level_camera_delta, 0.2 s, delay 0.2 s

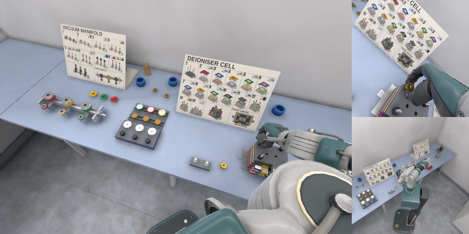R 343 587 288, -1 100 1, 16 -1 99, 15, tips 13 30 123, 24 58 124, 6 62 126, -11 42 56, -22 41 51. Base. Head -27 55. Camera 717, 0 82 57, 100 0 0

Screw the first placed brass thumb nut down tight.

R500500499500500500485t505513497i499494498m499488495r500500500l501499501 B500500500
